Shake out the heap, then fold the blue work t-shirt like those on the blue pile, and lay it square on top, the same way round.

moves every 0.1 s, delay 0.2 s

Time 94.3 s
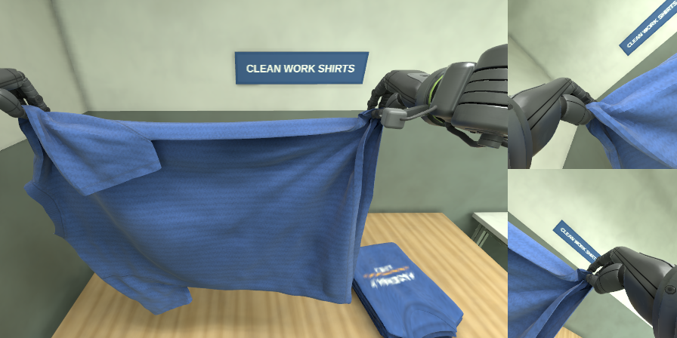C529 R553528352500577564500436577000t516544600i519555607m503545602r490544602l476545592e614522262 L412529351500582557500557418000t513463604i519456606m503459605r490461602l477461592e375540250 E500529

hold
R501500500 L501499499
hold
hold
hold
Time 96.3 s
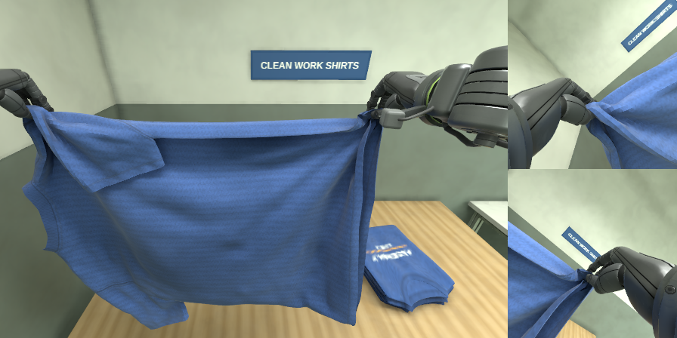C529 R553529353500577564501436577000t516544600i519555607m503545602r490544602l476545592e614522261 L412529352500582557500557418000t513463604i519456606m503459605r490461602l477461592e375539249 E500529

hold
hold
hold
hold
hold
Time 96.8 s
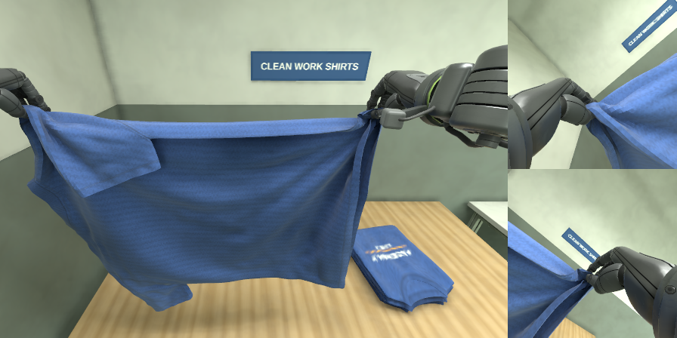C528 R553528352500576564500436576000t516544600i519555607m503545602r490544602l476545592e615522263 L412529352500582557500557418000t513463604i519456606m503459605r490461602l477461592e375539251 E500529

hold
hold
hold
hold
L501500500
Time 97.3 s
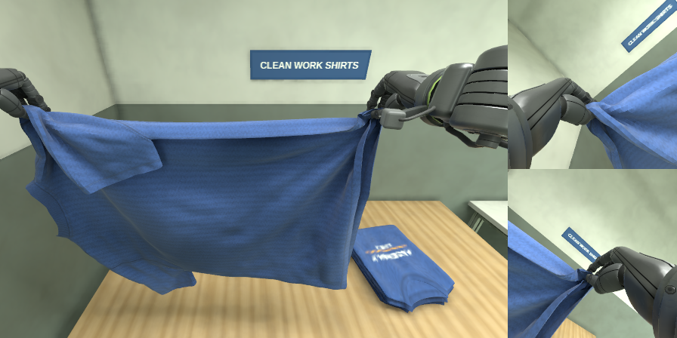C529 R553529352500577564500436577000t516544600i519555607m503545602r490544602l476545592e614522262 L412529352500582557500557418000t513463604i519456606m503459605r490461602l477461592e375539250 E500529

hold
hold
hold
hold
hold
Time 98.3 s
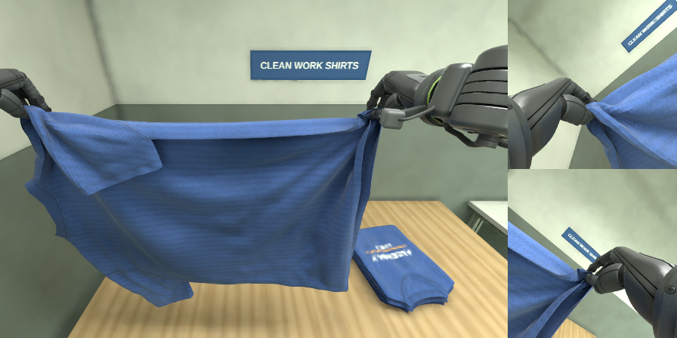C529 R553529352500577564500436577000t516544600i519555607m503545602r490544602l476545592e614522262 L412529352500582557500557418000t513463604i519456606m503459605r490461602l477461592e375539250 E500529

hold
hold
hold
hold
hold
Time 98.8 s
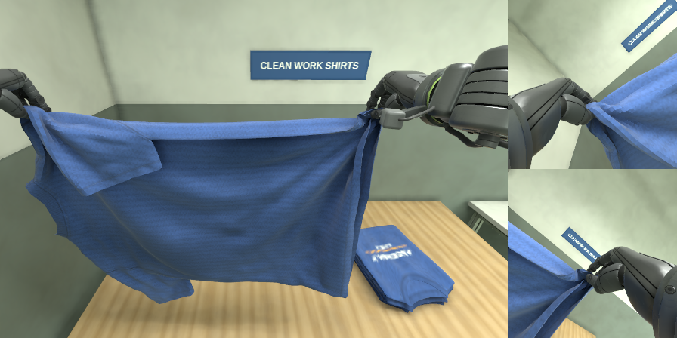C529 R553529352500577564500436577000t516544600i519555607m503545602r490544602l476545592e614522262 L412529352500582557500557418000t513463604i519456606m503459605r490461602l477461592e375539250 E500529

hold
hold
hold
hold
hold
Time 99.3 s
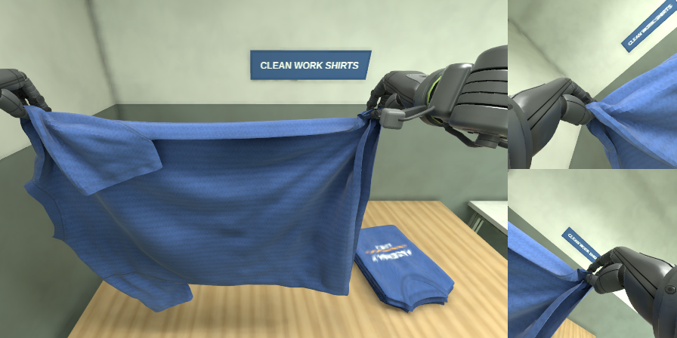C529 R553529352500577564500436577000t516544600i519555607m503545602r490544602l476545592e614522262 L412529352500582557500557418000t513463604i519456606m503459605r490461602l477461592e375539250 E500529

hold
hold
hold
hold
hold
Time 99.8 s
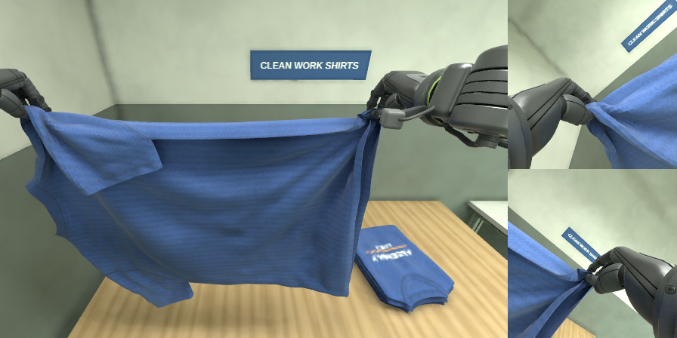C529 R553529352500577564500436577000t516544600i519555607m503545602r490544602l476545592e614522262 L412529352500582557500557418000t513463604i519456606m503459605r490461602l477461592e375539250 E500529

hold
R502502492498500500500 L502502493499500500500
R504505485496500500500 L504505486497500500500
R507510475493500500500 L506510477495500500500
R510514468491500500500 L508514470492500500500
R511520464489500500500 L509519467491501500500
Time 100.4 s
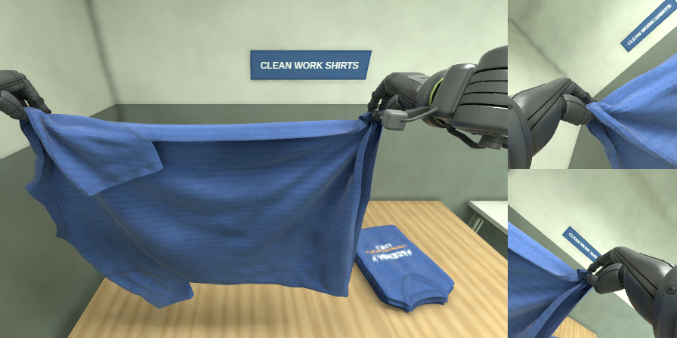C529 R553530350500578562500438578000t516544600i519555607m503545602r490544602l476545592e616523260 L413530350500583556500556417000t513463604i519456606m503459605r490461602l477461592e374541249 E500529

R511524464488500500500 L509524467489501500500
R509529469487500500500 L508529472489501500500
R507532476487500500500 L506533478489500500500
R505536482487500499500e505509495 L504537482490500500500
R503540485488500499500e505509497 L503540485491500500500
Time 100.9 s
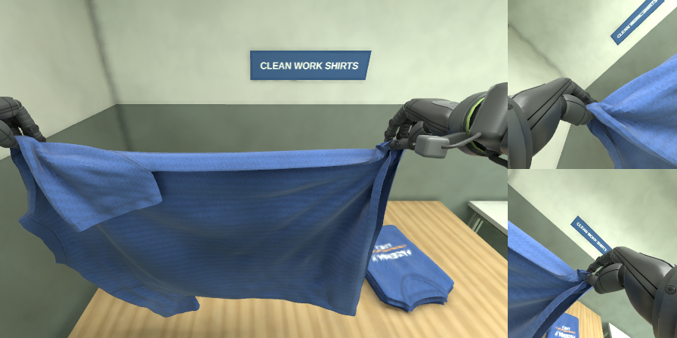C529 R557538338500586551501449586000t516544600i519555607m503545602r490544602l476545592e620528255 L416538339500589546499546411000t513463604i519456606m503459605r490461602l477461592e373546246 E500529

R503543487489500500500e505510497 L502543487491500500500
R502545488489500500500e505513501 L502545488491500500500
R502545491490500500500e504513503 L502545490492501500500
R502544493491500500500e501511505 L502543493493500500500
R502537496492501500500 L502537496494500500500
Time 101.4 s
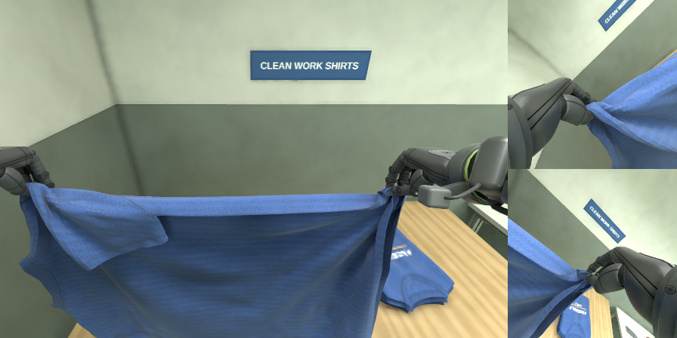C529 R558555331500593537500463593000t516544600i519555607m503545602r490544602l476545592e623533253 L417556332500594534500534406000t513463604i519456606m503459605r490461602l477461592e371553243 E500529

R501529497494500500500 L501529498495500500500
R500517498 L500517498
L500508498
hold
hold
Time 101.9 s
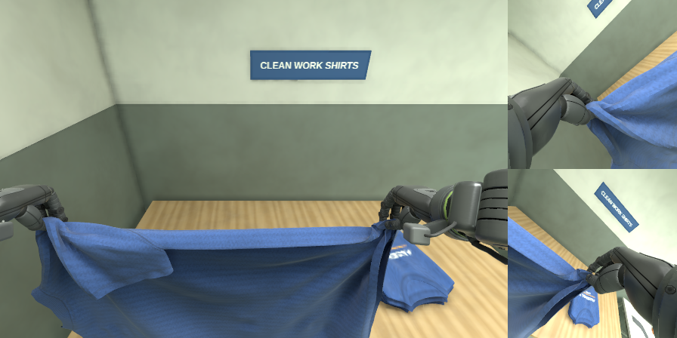C529 R559571329500596526500474596000t516544600i519555607m503544602r490544602l476545592e624537255 L417571330500597526499526403000t513463604i519456606m503459605r490461602l477461592e371558240 E500529

hold
hold
hold
hold
hold
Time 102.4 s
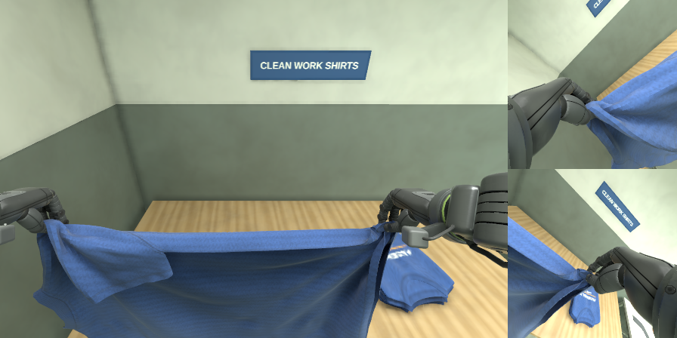C529 R558571329500596526500474596000t516544600i519555607m503544602r490544602l476545592e624537255 L417571330500597526499526403000t513463604i519456606m503459605r490461602l477461592e371558241 E500529

hold
L500499498
R500502498 L500502498
R500507498e500507501 L500507498e500507500
R500514498e500514501 L500514499e500514500
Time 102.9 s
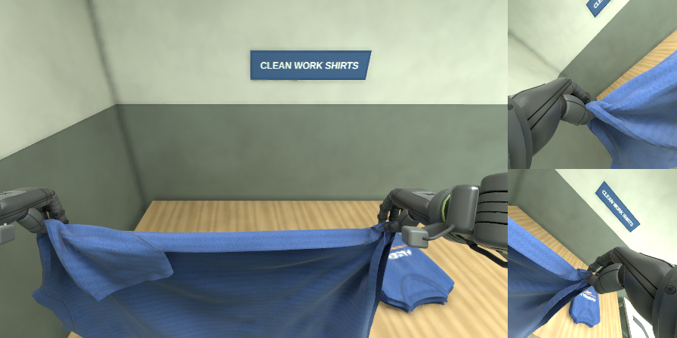C529 R558571329500596526500474596000t516544600i519555607m503544602r490544602l476545592e624537255 L417571330500597526499526403000t513463604i519456606m503459605r490461602l477461592e371558240 E500529

R501520498e500521500 L500520499e500520501
R501526499e500524501 L500525499e500524500
R501527499e500525501 L501527499e500524499
R500526498e500524501 L501526498e500524499
R500523498e499523501 L500523498e500523500
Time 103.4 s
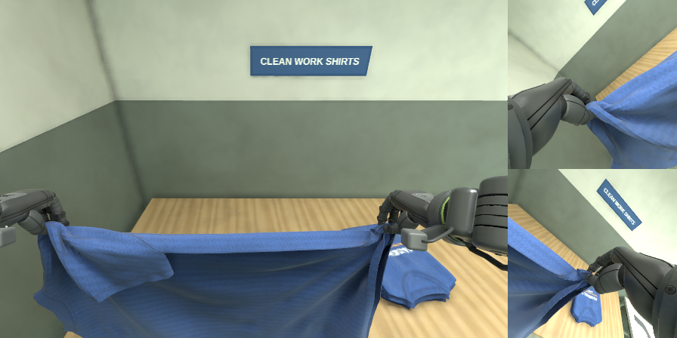C529 R558572329500596526500474596000t516544600i519555607m503544602r490544602l476545592e624538255 L417572330500597526499526403000t513463604i519456606m503459605r490461602l477461592e371560240 E500529

R501523498e499523500 L500523498e500524500
R501523499e499524500 L500522498e500524501
R501526499e500526501 L500526499e500525500
R500524499e499524501 L500524499e500524500
R500524498e499524501 L500523499e500524501
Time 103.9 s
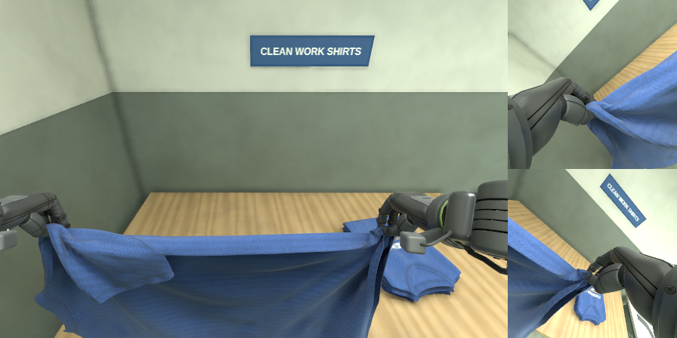C529 R558572329500596526500474596000t516544600i519555607m503544602r490544602l476545592e624537255 L417573330500597526499526403000t513463604i519456606m503459605r490461602l477461592e371559240 E500529

R500524498e499525501 L500524498e500525501
R501525498e500526501 L500524498e500525501
R501523499e500524501 L501523499e500523500
R501520499e499521500 L501520499e500521501
R501522499e499522500 L501522499e500522500
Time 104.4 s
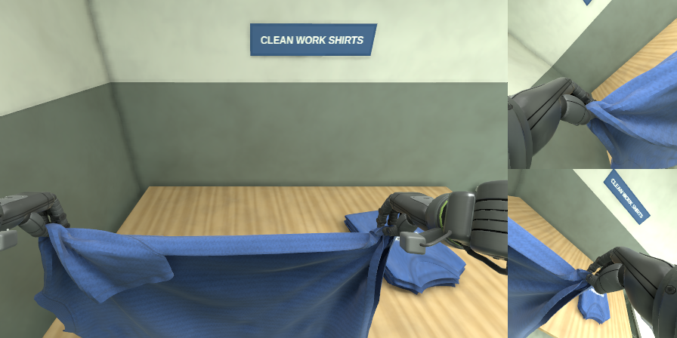C529 R558573329500596526500474596000t516544600i519555607m503544602r490544602l476545592e624538255 L417573330500597526499526403000t513463604i519456606m503459605r490461602l477461592e371559240 E500529

R500523499e499523500 L500523498e500523500
R500525498e499525501 L500524499e500525500
R500525498e499526501 L500524499e500525500
R501526498e500526501 L500525499e500526500
R501523499e500524501 L500524499e500523500
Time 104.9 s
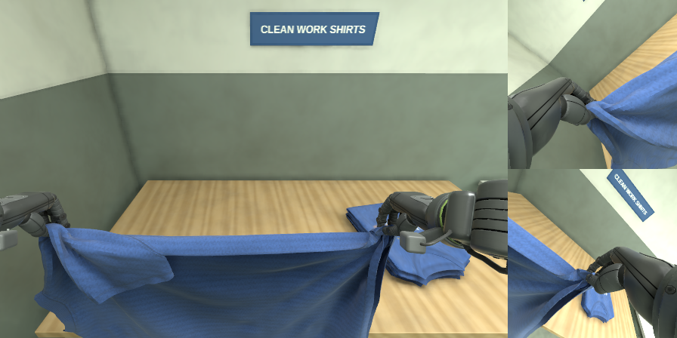C529 R558572329500596526500474596000t516544600i519555607m503544602r490544602l476545592e624538255 L417573330500597526499526403000t513463604i519456606m503459605r490461602l477461592e371560240 E500529

R501520499e499521501 L500521498e500521500
R500520499e499520501 L500520498e500520500
R500521499e499521500 L500520498e500521501
R500522499e499523500 L500521499e500523501
R501519499e499524500 L501519499e500523502
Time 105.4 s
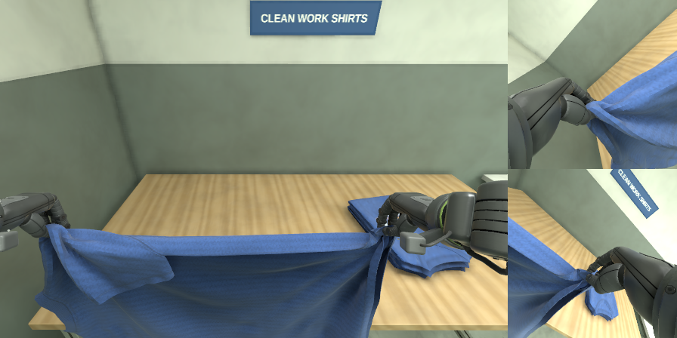C529 R558573329500596526500474596000t516544600i519555607m503544602r490544602l476545592e624538255 L417573330500597526499526403000t513463604i519456606m503459605r490461602l477461592e371559240 E500529

R501515499e499520500 L501515499e500519502
R501509498e499513500 L501509499e500512502
hold
hold
hold
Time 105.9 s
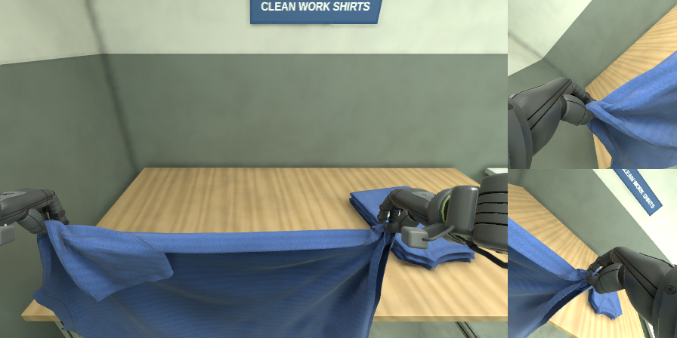C529 R558571329500596526500474596000t516544600i519555607m503544602r490544602l476545592e624537255 L417571330500597526499526403000t513463604i519456606m503459605r490461602l477461592e371558241 E500529

hold
E500503
E502521
E506549
E510576
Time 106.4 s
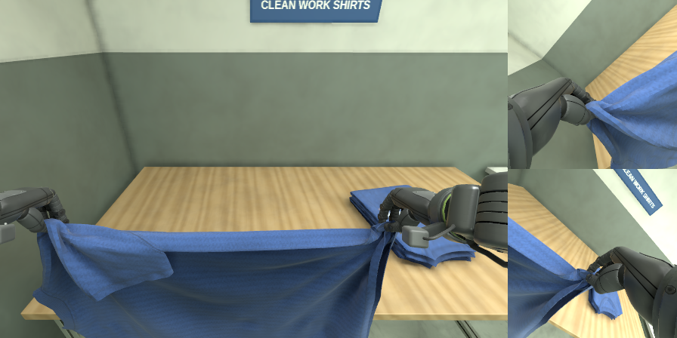C529 R558571329500596526500474596000t516544600i519555607m503544602r490544602l476545592e624537255 L417571330500597526499526403000t513463604i519456606m503459605r490461602l477461592e371558241 E500529

E511586
E509572
hold
hold
hold
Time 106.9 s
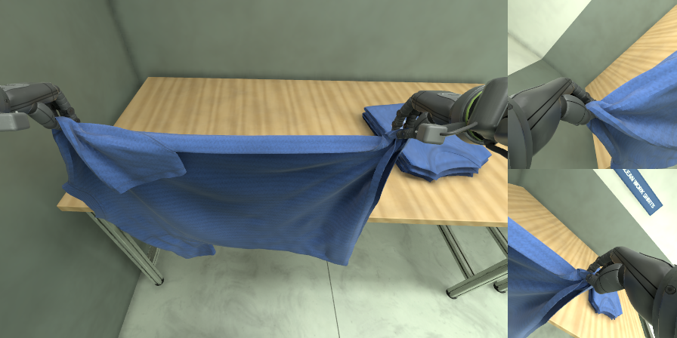C550 R563564330501596526505474596000t516544600i519555607m503544602r490544602l476545592e625530253 L422564337501597526495526404000t513463604i519456606m503459605r490461602l477461592e372551250 E503550

hold
hold
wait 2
R501504504 L500503503
R501508509 L500508509
R502516517 L501515516
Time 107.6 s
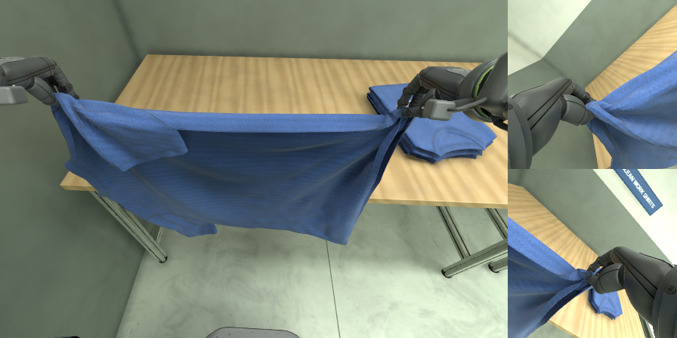C552 R563563330501596526505474596000t516544600i519555607m503544602r490544602l476545592e625529253 L422564338501597526495526404000t513463604i519456606m503459605r490461602l477461592e372551250 E503552

R502521523 L501520523
R502526529e494506523 L501525528
R503529532500501500500 L501528532
R503531534 L502530534e506488525
R503532535 L502531535
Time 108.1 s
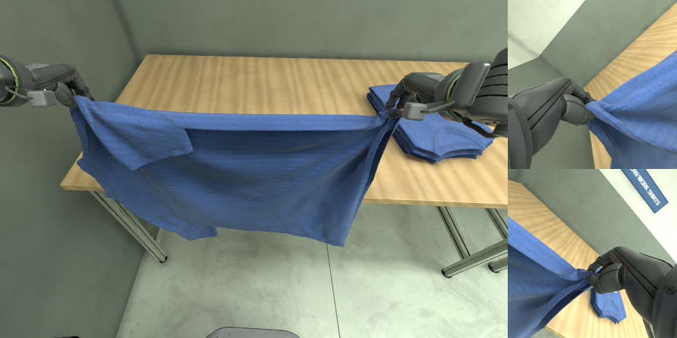C552 R564572340501597526505474596000t516544600i519555607m503544602r490544602l476545592e623530260 L423573348501597525495525403000t513462604i520456606m503459605r490461602l477461592e373546256 E503552

R502532535500500500500e491512528 L502531535
R502531535 L502530535e511495532
R503531536 L502530535
R503531536 L503530535
R503531536 L502530536
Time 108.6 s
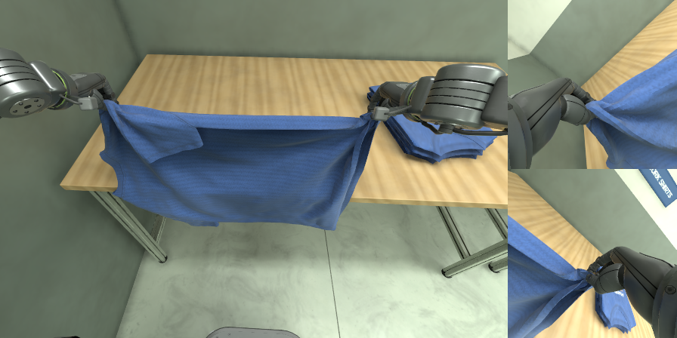C552 R565586355502597525505475597000t516544600i519555607m503544602r490544602l476545592e619534272 L423586363501597525495525403000t513462604i520456606m503459605r490461602l477461592e377542268 E503552

R502531536 L502530536
R502531536 L502530536
R502531536 L502530537
R503530536 L502530537
R503530537 L502529537e526506536
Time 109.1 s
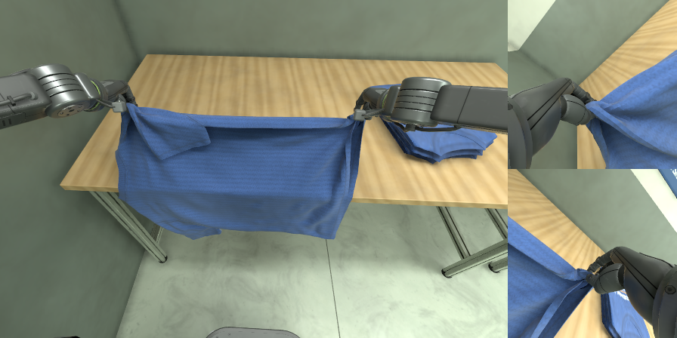C552 R565598369501597525505475597000t516544600i519554607m503544602r490544602l476545592e614537281 L424597376501597525494525403000t513462604i520456606m503459605r490461602l477461592e382542279 E503552

R503529537 L502529537
R502529537e473516528 L502528537
R502527534 L502527535
R502524531 L502524532
R502520525 L502519526
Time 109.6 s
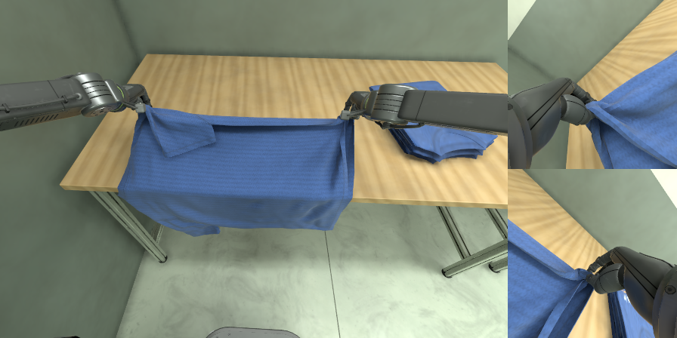C552 R566611386501597525505475597000t516544600i519554607m503544602r490544602l476545592e603545294 L425611393502597525494525403000t513462604i520456606m503459605r490461602l477461592e394546295 E503552

R502514519 L502514519
R501508511 L501508511
R501503505
hold
hold
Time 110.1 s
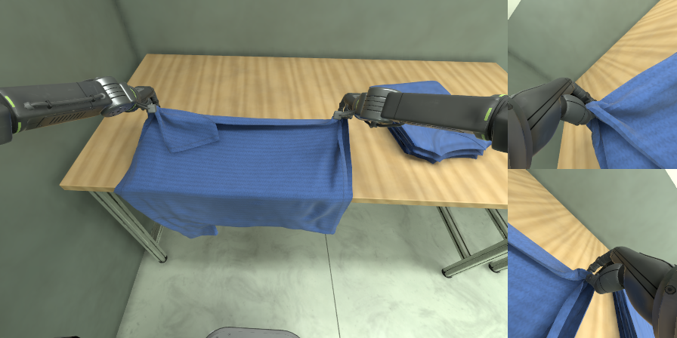C552 R567617393501597525505475597000t516544600i519554607m503544602r490544602l476545592e597549298 L426617401502597525494526403000t513462604i520456606m503459605r490461602l477461592e401550301 E503552

hold
hold
hold
L500498498
hold
